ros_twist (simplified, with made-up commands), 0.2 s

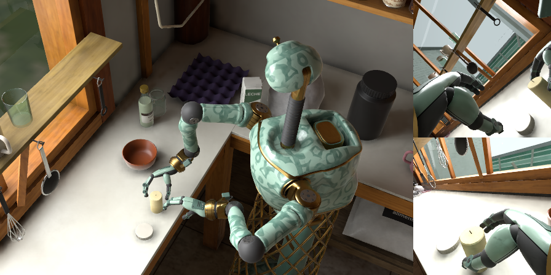R 445 -142 66, 38 72 -57, 88 -47 0, 60, tips 13 4 105, 18 76 105, 3 76 105. L 416 -5 151, 57 -30 -77, -68 35 -64, 64, tips 12 -1 105, 18 -77 105, 3 -78 105. Camera 678 933 1609, -24 -62 -75, -95 32 3

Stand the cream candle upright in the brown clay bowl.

right_twist: {linear: {x: 0.015, y: 0.032, z: -0.022}, angular: {x: 0.00, y: 0.00, z: 0.00}}
right_gripper: {position: 0.062}
right_thumb: {thumb_x: 0.000, thumb_y: 0.000, thumb_z: 0.000}
right_index: {index_x: 0.000, index_y: 0.000, index_z: 0.000}
right_middle: {middle_x: 0.000, middle_y: 0.000, middle_z: 0.000}
left_twist: {linear: {x: -0.001, y: 0.001, z: 0.000}, angular: {x: 0.00, y: 0.00, z: 0.00}}
left_gripper: {position: 0.065}
left_thumb: {thumb_x: 0.000, thumb_y: 0.000, thumb_z: 0.000}
left_index: {index_x: 0.000, index_y: 0.000, index_z: 0.000}
left_middle: {middle_x: 0.000, middle_y: 0.000, middle_z: 0.000}
